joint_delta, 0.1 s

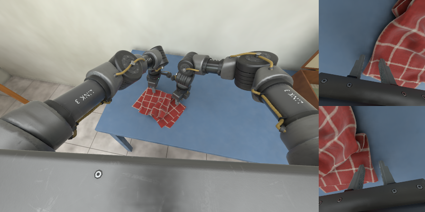R joints 75 8 -105 68 -69 -8 101, 546 -98 24, 0 0 -100, 77 -64 0, 35. L joints 76 -16 -139 24 -54 32 43, 635 59 24, 1 1 -100, -97 24 0, 35. Torso joints 778. Base. Head 3 60. Camera 117 3 697, 50 3 -87, 5 -100 0

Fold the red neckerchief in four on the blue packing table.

R497498499497503498499500 L494495486489507511504500 B500500500
